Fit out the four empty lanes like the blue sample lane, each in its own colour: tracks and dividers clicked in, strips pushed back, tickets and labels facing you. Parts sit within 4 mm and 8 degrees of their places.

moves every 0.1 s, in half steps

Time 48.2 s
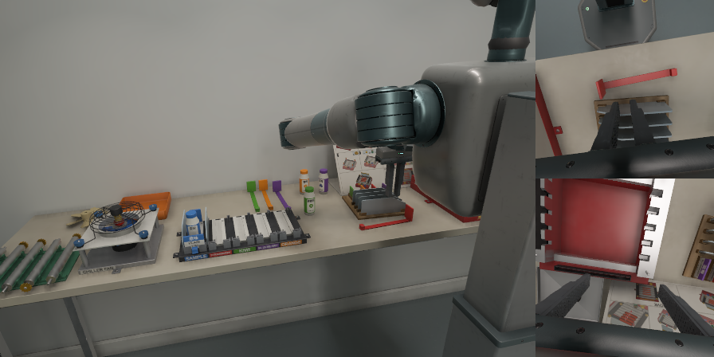C522 R666610569500600500402500482128e736529523 L604626507500600500402500482020e519565508

B496461500
B497468500
B498475500
B498483500
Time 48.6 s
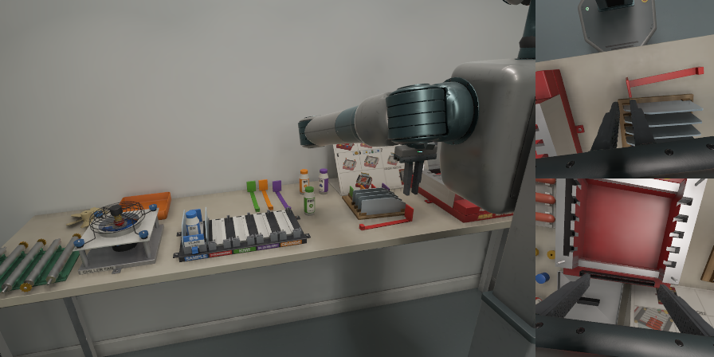C522 R681610570500600500402500482128e751529524 L619626508500600500402500482020e533565510

B499492500
hold
hold
hold
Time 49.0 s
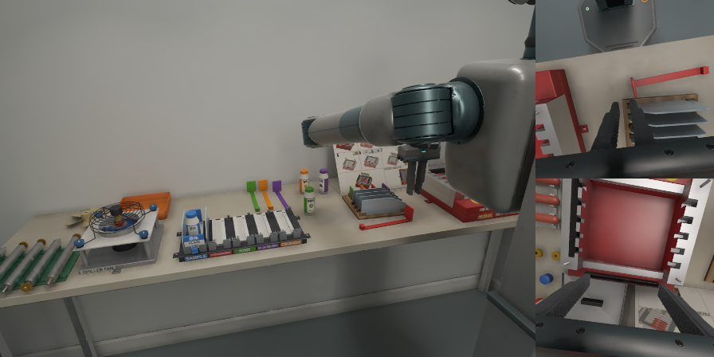C522 R682610570500600500402500482128e753529524 L620626509500600500402500482020e535565510

hold
hold
hold
hold
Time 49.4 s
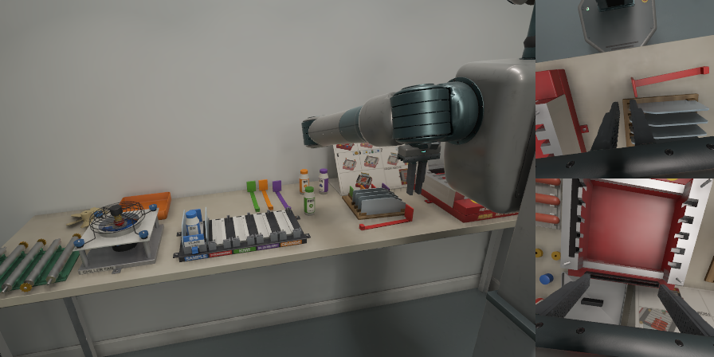C522 R683610570500600500402500482128e753529524 L621626509500600500402500482020e536565510

hold
L496498499500498500500
L494498498500490500500
L487498500500478500500
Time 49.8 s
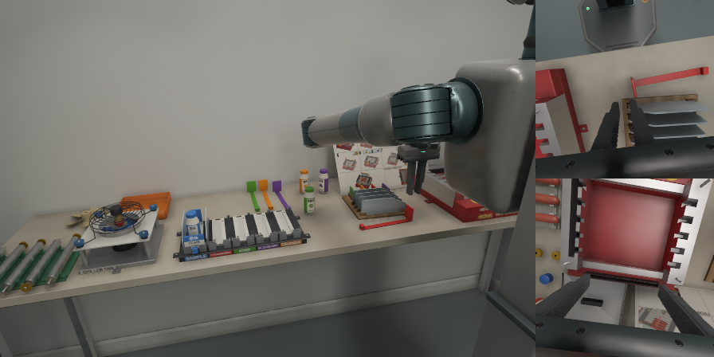C522 R683610570500600500402500482128e753529524 L620626509500600500402500481020e536565510

L473500503500458500500
L462500506500438500496
L453500507500422500500
L449500507500412500500
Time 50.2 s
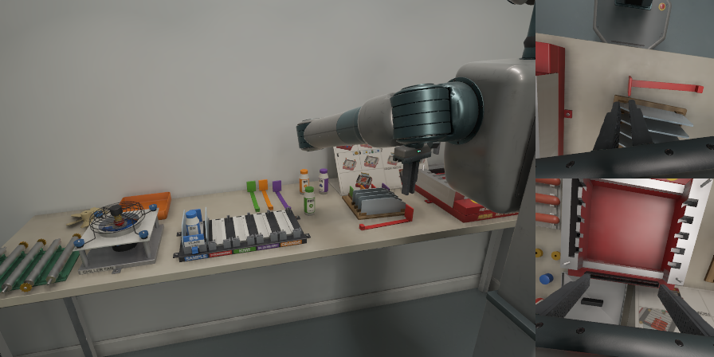C522 R683610570500600500402500482128e753529524 L615626510500600500414500450016e530567507

L448500509500410500500
L447500511500408500500e450498474
L446500509500408500500e451484476
L448498509500410500500e451484476
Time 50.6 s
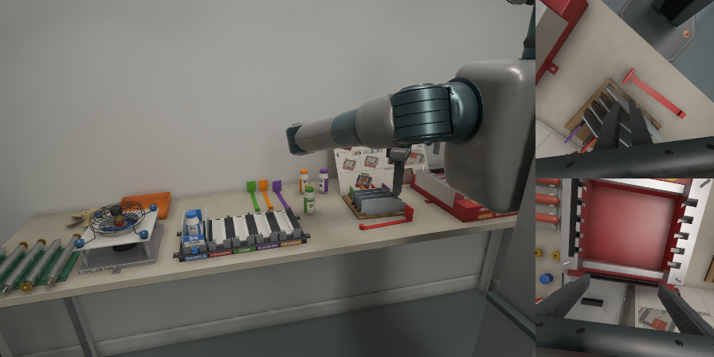C522 R683610570500600500402500482128e753529524 L606626512500600500453500412016e522568502

L449498507500414500500
L452500509500420500500
L464500506500436500500
L475500504500456500500
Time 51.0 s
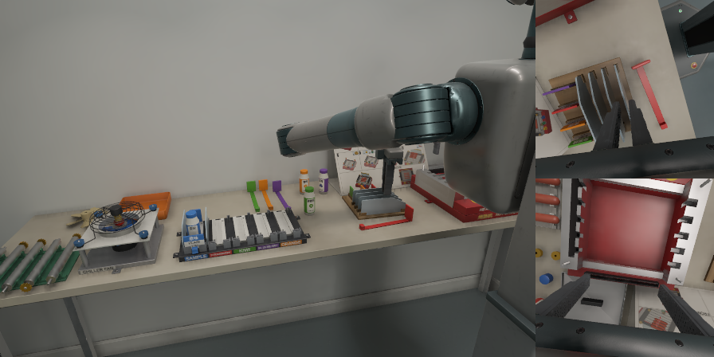C522 R683610570500600500402500482128e753529524 L598626514500600500500500400016e515568498

hold
L494498500502490501500
hold
L499498497500500500500
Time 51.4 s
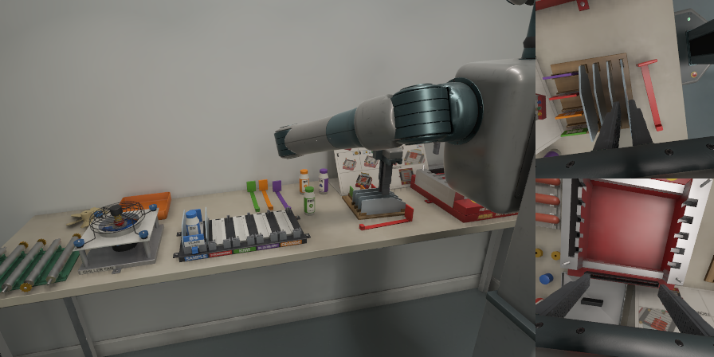C522 R683610570500600500402500482128e753529524 L596626514500600500511500401016e514568496

hold
hold
L506502496
L513508494
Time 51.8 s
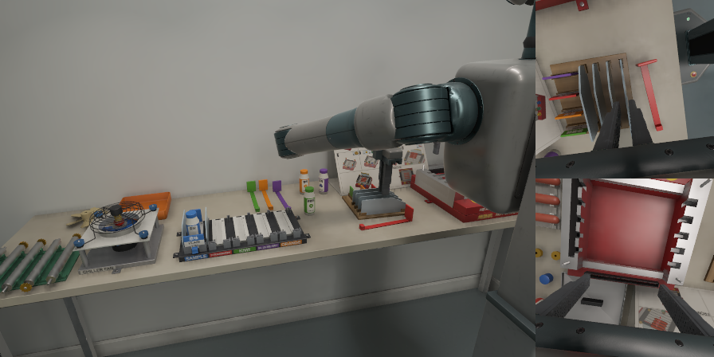C522 R683610570500600500402500482128e753529524 L596626514500600500510500401016e514569497

L516518491
L513526492
L508536494
L503544497500498500500
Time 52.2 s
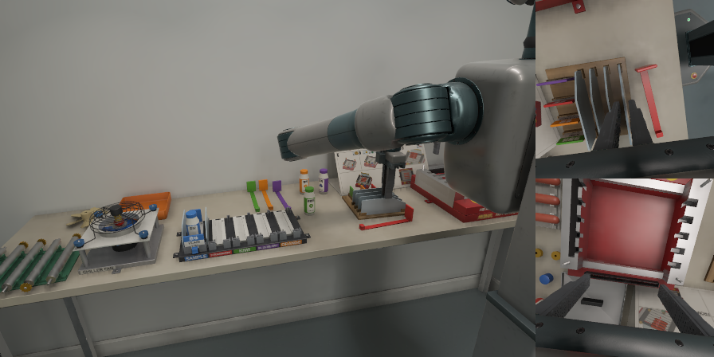C522 R683610570500600500402500482128e753529524 L599631513500600500510500401016e516572497

L499542497
L499536497
L499522497
hold
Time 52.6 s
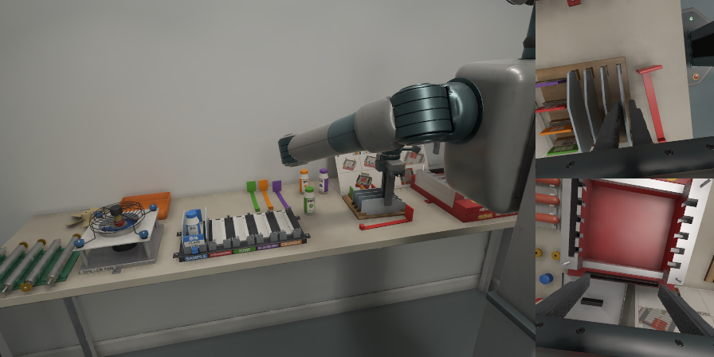C522 R683610570500600500402500482128e753529524 L599637513500600500511500401016e516575495

hold
hold
L499498497502500501484
hold
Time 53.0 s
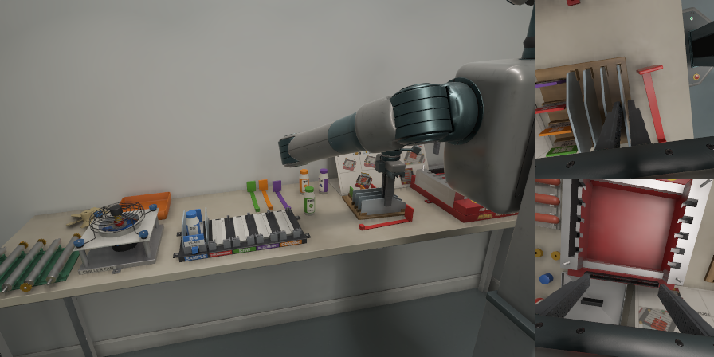C522 R683610570500600500402500482128e753529524 L599638513500600500511500401003e516576495

hold
hold
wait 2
Le498484506
Le497458516
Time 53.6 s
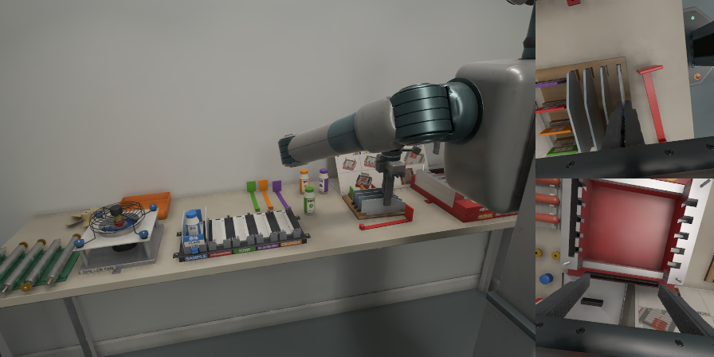C522 R683610570500600500402500482128e753529524 L599638513500600501511501401003e516575495

Le496436524
Le497428527
L499498497498500499500e499422527
Le503420527
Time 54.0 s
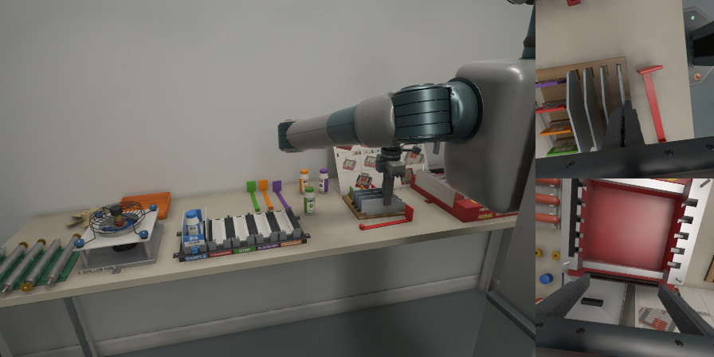C522 R683610570500600500402500482128e753529524 L599638513500600500511500401003e516563500

Le508420526
Le512420525
Le515420524
L499492497e514428520
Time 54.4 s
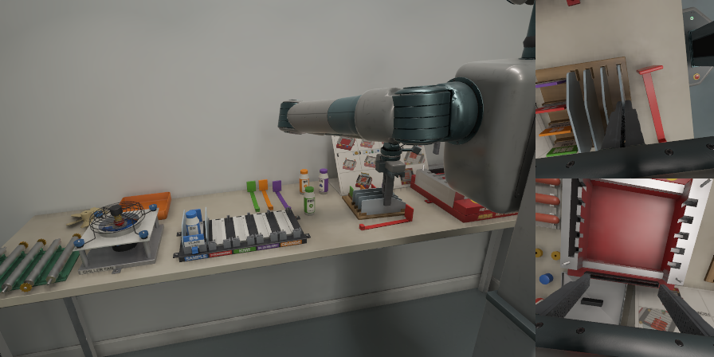C522 R683610570500600500402500482128e753529524 L599638513500600500511500401003e517549504

L499476497e507446511
L497450497e497448503
L493418495500502500500
L477396494500508500500
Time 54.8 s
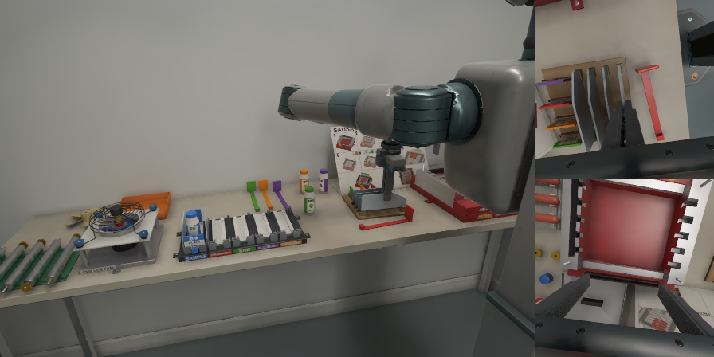C522 R683610570500600500402500482128e753529524 L598631513500600500511500401003e518539505

L448388490500516500500
L414406485500524500500
L380436479500534500500e396452411
L358466476500542500500e384472389
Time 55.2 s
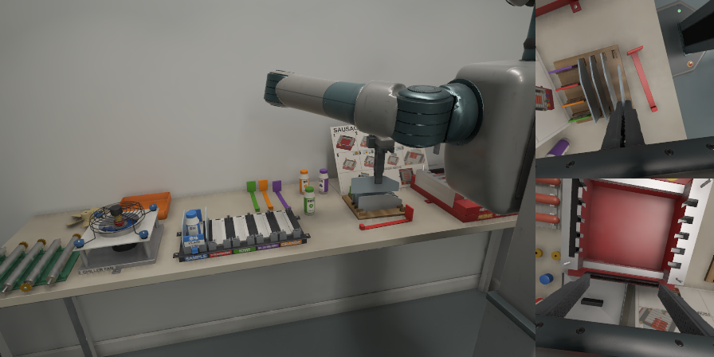C522 R683610570500600500402500482128e753529524 L586614511500600500498500400003e505527495

L346484474499544502500e379488373
L345496471499546502500e387502363
L346498474499546502500e401506359
L346498474499546502500e413508355
